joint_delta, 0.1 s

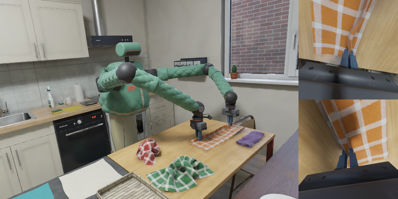R joints 105 14 -127 95 -80 57 -3, 778 43 147, 4 -2 -100, 97 -23 4, 9. L joints 97 53 -115 96 92 -70 -49, 809 381 154, 0 0 -100, -100 0 0, 3. Torso joints 693. Base. Camera 1498 -898 707, -77 60 -23, 63 78 -8

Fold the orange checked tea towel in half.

R500500501498502502493495 L500499501498501499499497 B500500500
